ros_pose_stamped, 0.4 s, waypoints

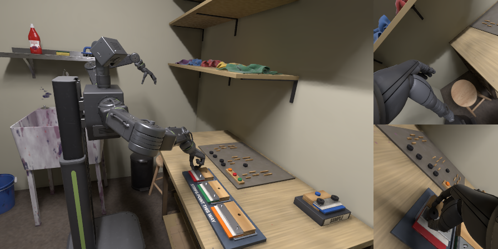R 441 -297 59, 0 0 -100, 100 -2 0, 16, tips 7 20 105, 17 59 106, 5 37 59, -8 35 53, -18 33 48. L 378 449 372, 0 0 -100, -100 0 0, 81, tips 13 10 103, 18 -89 104, 3 -90 105, -11 -90 102, -24 -88 86. Base. Camera 27 -1065 559, 39 87 -31, 92 -40 6
right_pose: {position: {x: 0.4412, y: -0.2973, z: 0.0586}, orientation: {x: -0.716, y: -0.698, z: 0.000, w: 0.000}}
right_gripper: {position: 0.0160}
right_thumb: {thumb_x: 0.0066, thumb_y: 0.0197, thumb_z: 0.1045}
right_index: {index_x: 0.0170, index_y: 0.0591, index_z: 0.1056}
right_middle: {middle_x: 0.0052, middle_y: 0.0373, middle_z: 0.0586}
right_ring: {ring_x: -0.0082, ring_y: 0.0354, ring_z: 0.0525}
right_little: {little_x: -0.0181, little_y: 0.0333, little_z: 0.0475}
left_pose: {position: {x: 0.3784, y: 0.4486, z: 0.3723}, orientation: {x: 0.707, y: -0.707, z: 0.000, w: 0.001}}
left_gripper: {position: 0.0806}
left_thumb: {thumb_x: 0.0126, thumb_y: 0.0104, thumb_z: 0.1033}
left_index: {index_x: 0.0177, index_y: -0.0891, index_z: 0.1042}
left_middle: {middle_x: 0.0034, middle_y: -0.0896, middle_z: 0.1052}
left_ring: {ring_x: -0.0105, ring_y: -0.0901, ring_z: 0.1021}
left_little: {little_x: -0.0236, little_y: -0.0879, little_z: 0.0857}
base: {forward: 0.0000, left: 0.0000, turn_left: 0.000}

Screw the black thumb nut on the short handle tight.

right_pose: {position: {x: 0.4412, y: -0.2974, z: 0.0586}, orientation: {x: -0.716, y: -0.698, z: 0.000, w: 0.000}}
right_gripper: {position: 0.0000}
right_thumb: {thumb_x: 0.0047, thumb_y: 0.0358, thumb_z: 0.1036}
right_index: {index_x: 0.0220, index_y: 0.0434, index_z: 0.1027}
right_middle: {middle_x: 0.0051, middle_y: 0.0373, middle_z: 0.0587}
right_little: {little_x: -0.0179, little_y: 0.0333, little_z: 0.0477}
left_pose: {position: {x: 0.3782, y: 0.4485, z: 0.3724}, orientation: {x: 0.707, y: -0.707, z: 0.000, w: 0.001}}
